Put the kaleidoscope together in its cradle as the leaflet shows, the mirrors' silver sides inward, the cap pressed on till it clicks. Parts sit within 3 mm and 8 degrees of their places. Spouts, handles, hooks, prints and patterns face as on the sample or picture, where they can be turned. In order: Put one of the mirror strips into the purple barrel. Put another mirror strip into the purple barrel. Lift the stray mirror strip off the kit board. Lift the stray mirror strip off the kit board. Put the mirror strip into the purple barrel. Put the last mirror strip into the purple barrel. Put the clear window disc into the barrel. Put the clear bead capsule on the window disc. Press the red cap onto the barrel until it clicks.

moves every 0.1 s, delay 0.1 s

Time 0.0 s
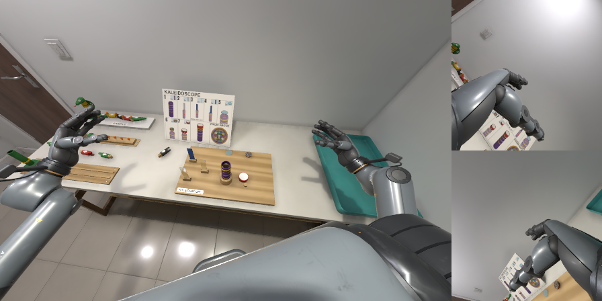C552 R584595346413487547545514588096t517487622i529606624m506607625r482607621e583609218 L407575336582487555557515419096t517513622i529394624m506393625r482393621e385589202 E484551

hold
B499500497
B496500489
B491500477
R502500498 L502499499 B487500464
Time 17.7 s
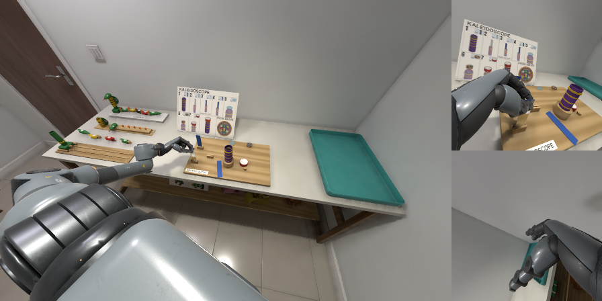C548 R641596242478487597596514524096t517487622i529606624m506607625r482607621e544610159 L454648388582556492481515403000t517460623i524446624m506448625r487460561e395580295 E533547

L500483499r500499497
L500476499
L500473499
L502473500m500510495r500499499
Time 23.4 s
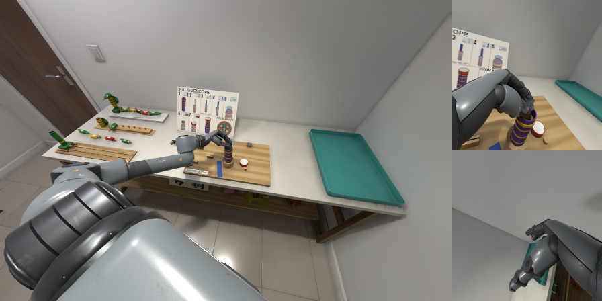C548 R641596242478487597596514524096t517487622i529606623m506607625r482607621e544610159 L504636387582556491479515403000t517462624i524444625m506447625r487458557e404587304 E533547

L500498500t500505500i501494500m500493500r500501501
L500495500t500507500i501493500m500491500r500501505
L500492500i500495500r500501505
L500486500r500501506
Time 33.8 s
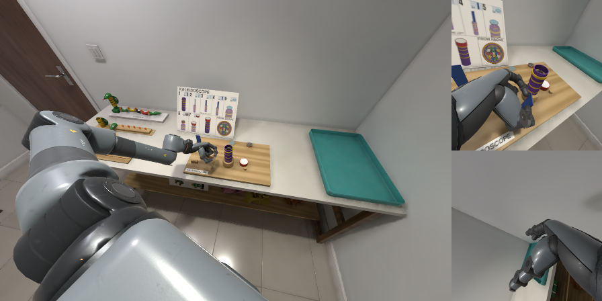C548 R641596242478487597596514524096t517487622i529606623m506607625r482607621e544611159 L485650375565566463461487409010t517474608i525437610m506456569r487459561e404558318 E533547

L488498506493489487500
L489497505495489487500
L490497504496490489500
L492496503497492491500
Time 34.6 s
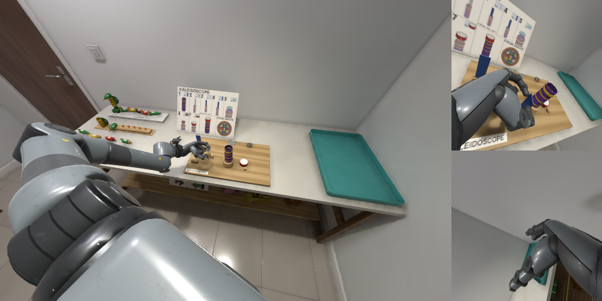C548 R641596242478487597596514524096t517487622i529606623m506607625r482607621e544610159 L478646379588541474479483404010t517474608i525437610m506456569r487459561e400562312 E533547

hold
hold
Le497507495
Le495512491
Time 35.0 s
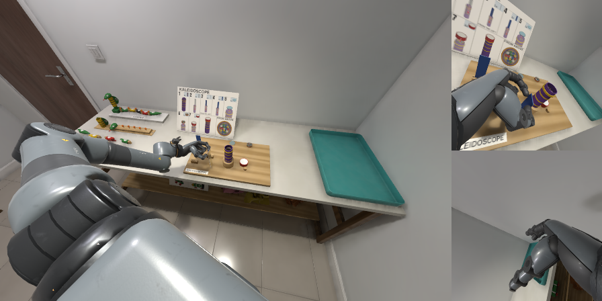C548 R641596242478487597596514524096t517487622i529606624m506607625r482607621e544610159 L479646379588541474479483404010t517474608i525437610m506456569r487459561e400562312 E533547

L499500500e495513490
Le495514488
L499499500e496512490
L500496500e497504494
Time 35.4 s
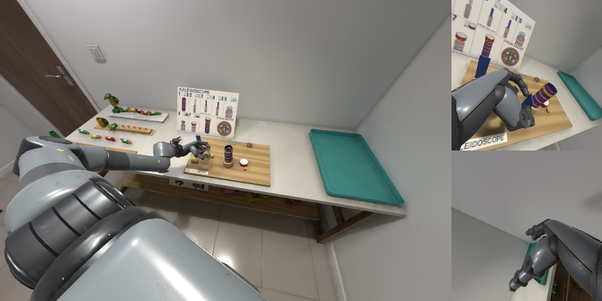C548 R641596242478487597596514524096t517487622i529606623m506607625r482607621e544611159 L478646379588541474479483404010t517474608i525437610m506456569r487459561e398567308 E533547

L500493500500500499500
L500490500
L500489499
L500488499
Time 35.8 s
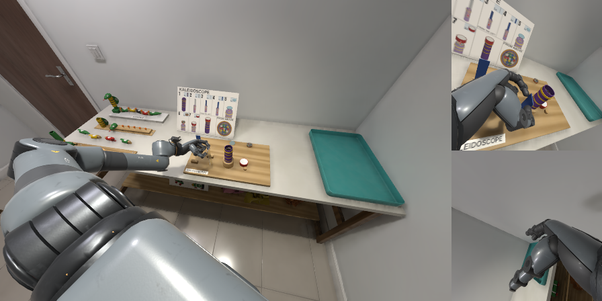C548 R641596242478487597596514524096t517487622i529606624m506607625r482607621e544611159 L478642379588540474479483404010t517474608i525437610m506456569r487459561e397567306 E533547

L500488500
L500488500
L500488500
L500488500
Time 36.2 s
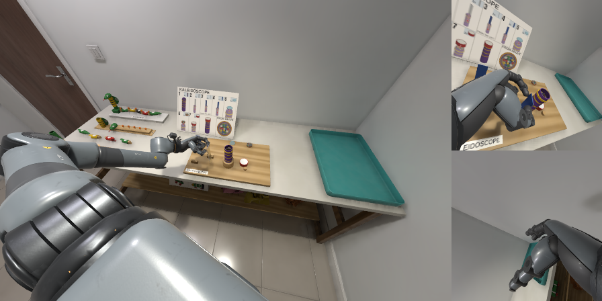C548 R641596242478487597596514524096t517487622i529606623m506607625r482607621e544611159 L478637379588540474479483404010t517474608i525437610m506456569r487459561e396563306 E533547

L500487500
L500485500500499500500
L501483500500496500500
L504481499500492501500
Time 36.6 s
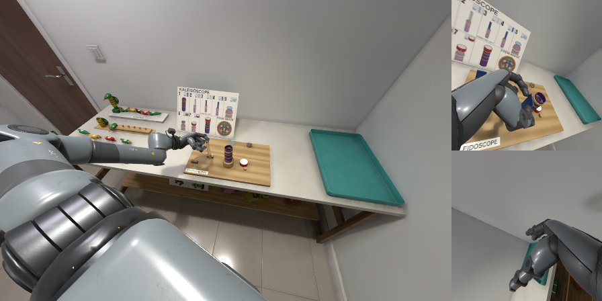C548 R641596242478487597596514524096t517487622i529606624m506607625r482607621e544610159 L478631379588540476481483403010t517474608i525437610m506456569r487459561e395557306 E533547

L509479499500488501500
L516479500500485501500
L520479502500483502500
L522479504500482502500e508584459
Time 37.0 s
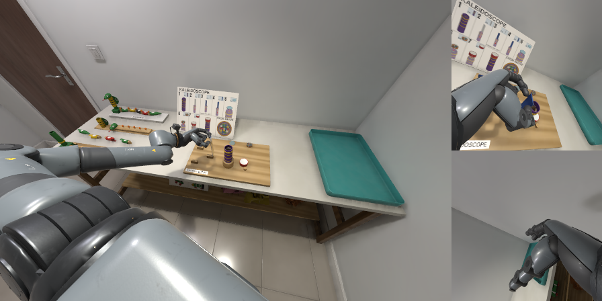C548 R641596242478487597596514524096t517487622i529606624m506607625r482607621e544611159 L484622380590542493500483401010t517474608i525437610m506456569r487459561e390561296 E533547

L525480506500482502500
L528481506500482502500
L528482506499482502500
L525485504499484502500
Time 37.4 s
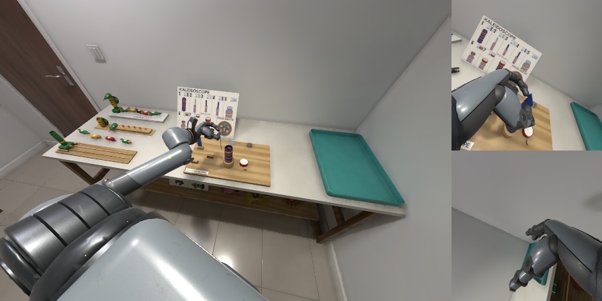C548 R641596242478487597596514524096t517487622i529606624m506607625r482607621e544610159 L495613383588545517527483405010t517474608i525437610m506456569r487459561e398595283 E533547

L521489503499487501500
L513500502500491500500
L508509502500495500500
L504512501
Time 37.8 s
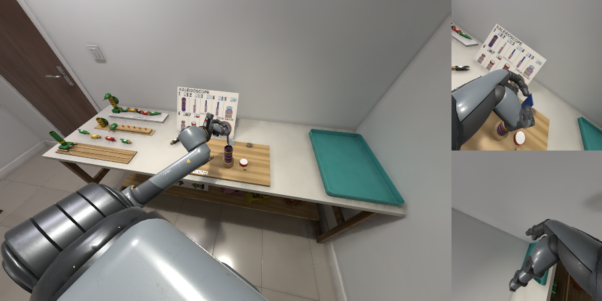C548 R641596242478487597596514524096t517487622i529606623m506607625r482607621e544610159 L503610384583546532544483412010t517474608i525437610m506456569r487459561e412608285 E533547

L501510500500499500500e502502498
L500507499
hold
hold
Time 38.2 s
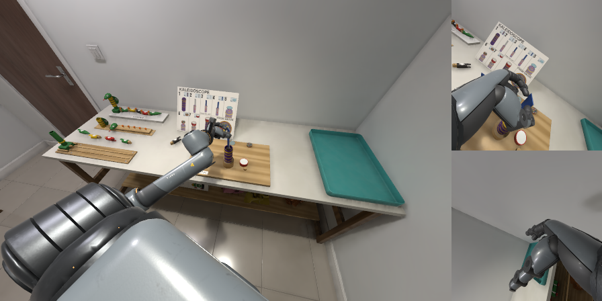C548 R641596242478487597596514524096t517487622i529606623m506607625r482607621e544610159 L504614384582546533545483412010t517474608i525437610m506456569r487459561e414610284 E533547

Li500504498
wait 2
L498503500500501501500
L497507500500501502500
L496508500
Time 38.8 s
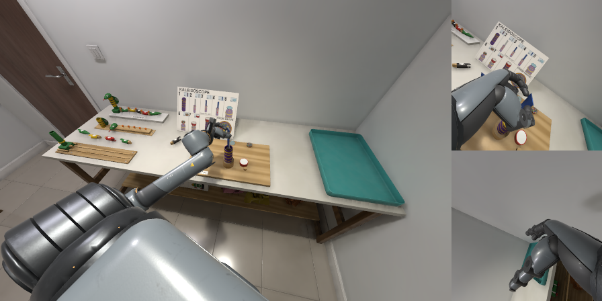C548 R641596242478487597596514524096t517487622i529606624m506607625r482607621e544610159 L503614384582547533545483412010t517474608i525437610m506456569r487459561e414610284 E533547

L497508499
L498508499
L499508499
L499505500
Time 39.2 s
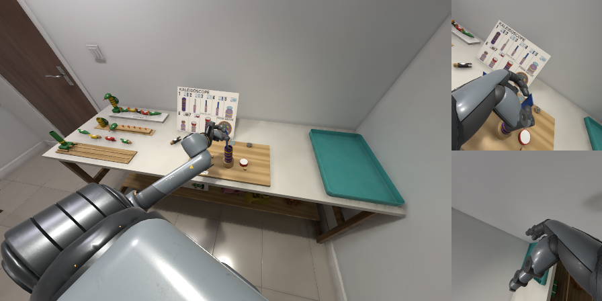C548 R641596242478487597596514524096t517487622i529606623m506607625r482607621e544610159 L502618384582548532544484412010t517474608i525437610m506456569r487459561e414610282 E533547

hold
hold
hold
L500502500
L500504500500500499500
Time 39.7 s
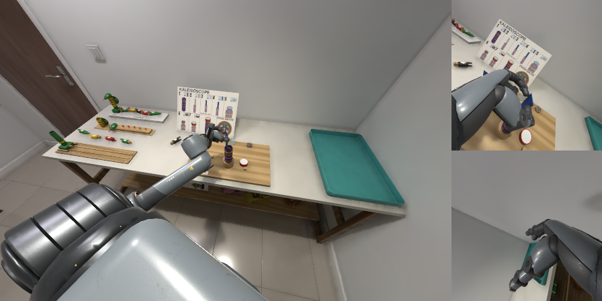C548 R641596242478487597596514524096t517487622i529606623m506607625r482607621e544610159 L502619384582548532544484412010t517474608i525437610m506456569r487459561e414611282 E533547

L500506500
L500505500
L500503500t501498499
Li500501500
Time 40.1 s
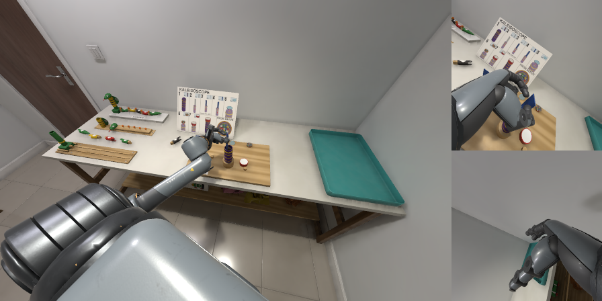C548 R641596242478487597596514524096t517487622i529606623m506607625r482607621e544610159 L502621384582547532544483412007t517472607i525440608m506456569r487459561e415611281 E533547

Lt500496501i500503501m500500506r500501506
Lt500496501i500504501
Li500504501
Lt500496500i500505500r500500501
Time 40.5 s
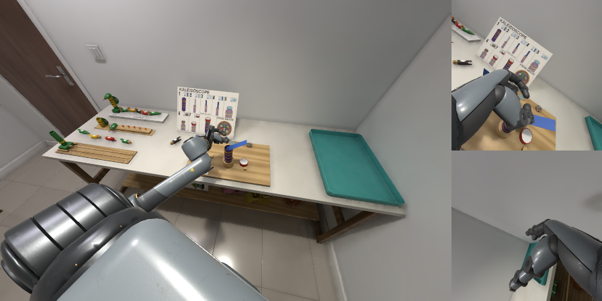C548 R641596242478487597596514524096t517487622i529606623m506607625r482607621e544610159 L502622384582547532544483412003t518469607i525443609m506457573r487460566e415611281 E533547

Lt500496500i500505500
Lt500496500
Lt500496500
Lt500496500i500501500
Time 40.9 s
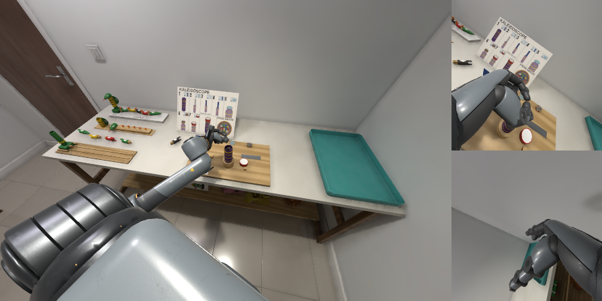C548 R641596242478487597596514524096t517487622i529606624m506607625r482607621e544610159 L502622384582547532544483412000t518465608i524449609m506456575r487460567e415611281 E533547

Lt500496500
Lt500495500 B501500501
Lt500499499i500502499 B504500509
Lt500498498i500503498m500500498r500500498 B510500522
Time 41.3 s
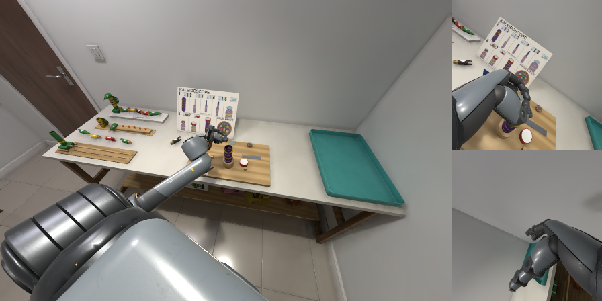C548 R641596242478487597596514524096t517487622i529606624m506607625r482607621e544610159 L502621384582547532544483412000t517460608i524449610m506456575r487460567e415611281 E533547

L500501501m500500497r500500497 B516501539
R501501504 L499502503m500500497r500500497 B522501552
R500500505 Lm500500497r500500497 B527502560
Lm500500497 B530502565
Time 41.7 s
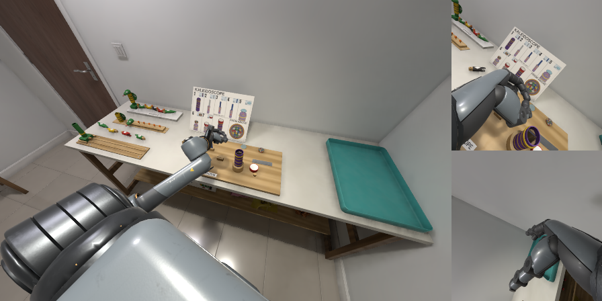C548 R641596242478487597596514524096t517487622i529606623m506607625r482607621e541611157 L501621384582547532544483412000t517461607i524450609m506456572r487460564e415611281 E533547

L499500500r500499498 B532502570
B532502570
B531502568
B528502562
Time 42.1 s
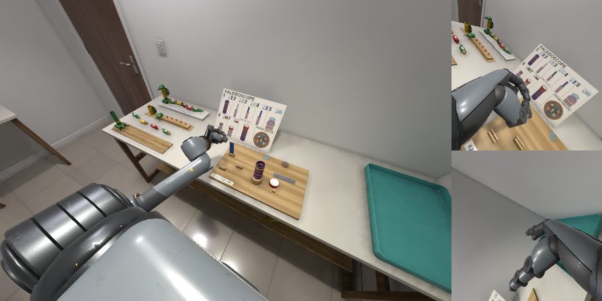C548 R641596243478487597596514524096t517487622i529606623m506607625r482607621e541610156 L501622384582547532544483412000t517461607i524450609m506456569r487459561e415611281 E533547

B524501553
L500500499 B519501541
B513501528
R500500497 B507500514
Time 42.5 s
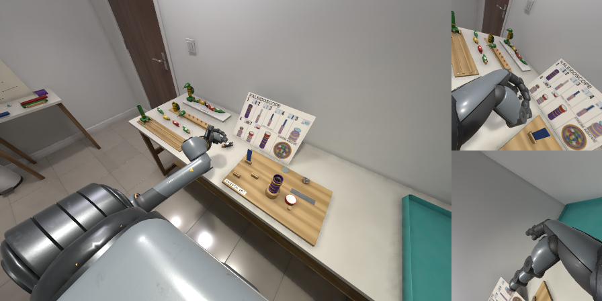C548 R641596242478487597596514524096t517487622i529606623m506607625r482607621e543610157 L501622384582547532544483412000t517461607i524450609m506456569r487459561e414611280 E533547

R500500496 L501498498
hold
hold
hold
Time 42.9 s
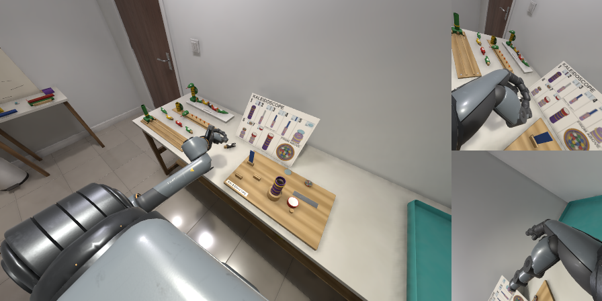C548 R641596242478487597596514524096t517487622i529606623m506607625r482607621e544611159 L502622384582547532544483412000t517461607i524450609m506456569r487459561e415611281 E533547

hold
E497501
E479506
E449513
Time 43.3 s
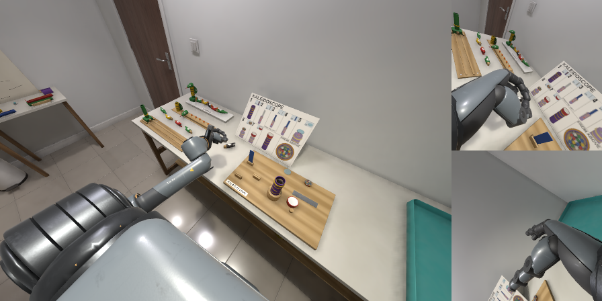C548 R641596243477487597596514524096t517487622i529606623m506607625r482607621e544610159 L501622384582547533545483412000t517461607i524450609m506456569r487459561e414611280 E532547

E420520
E407523
E416521
Lt500499499 E444514
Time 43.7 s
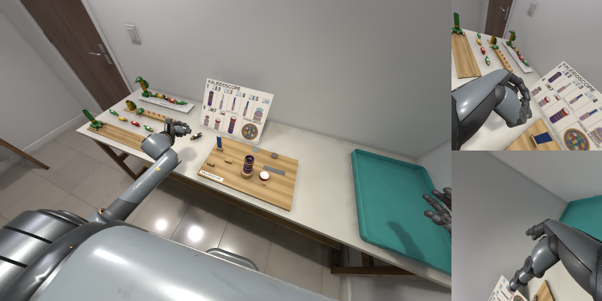C553 R629594289448487584583514554096t517487622i529606623m506607625r482607621e565609179 L451620378567547557571483431000t517461607i524450609m506456569r487459561e403610251 E513552

hold
R501500499 L501500500
Li500501499
hold
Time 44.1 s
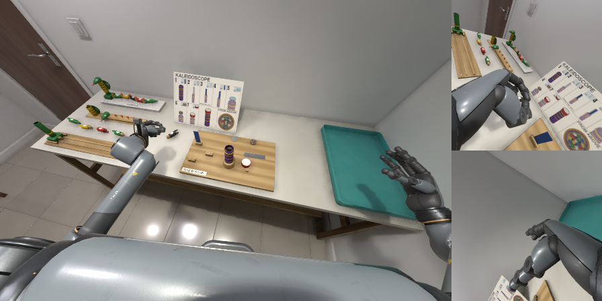C555 R620594307436487576575514565096t517487622i529606623m506607625r482607621e572608189 L432619370558547566580483442000t517461607i524450608m506456569r487459561e401609238 E505554

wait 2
Li500502499
Rr500499500 Lt501498499
Rr502482501
Rr504452490 Lt501498500
Rr505439462
Rr503457451
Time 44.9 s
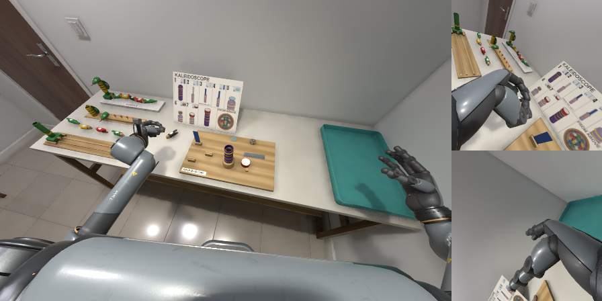C555 R620594308436487576574514565096t517487622i529606623m506607625r484583621e572608189 L431619370558547566580483442000t517461607i524450608m506456569r487459561e401609238 E505554

Rr501483463
Rr500497481
Rr500500492
Rt500502501i500498501m500498500r500500495
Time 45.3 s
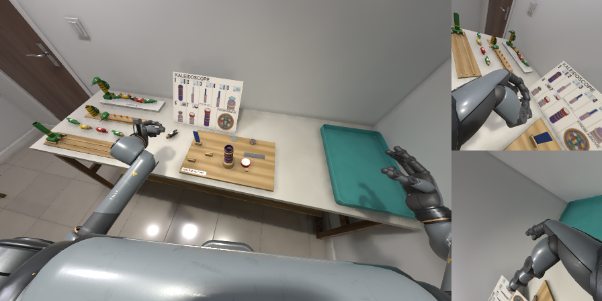C555 R620594308436487576574514565096t517487622i529606623m506607625r487540571e572608189 L431619370558547566580483442000t517461607i524450608m506456569r487459561e401609238 E505554

Rt500507502i499493501m500492500r500500498 L504500500499501501500t500503500i500496500m500500501r500500501
Rt500511502i499489501m500488500 L509501500498502502500t500511501i502486501m500500504r500501503
Rt500511501i499488500m500488500 L519502500497504503500t500517501i502481500m500500505r500501505
Rt500512500i499489500m500488500 L529504500496507505500i501482500m500500505
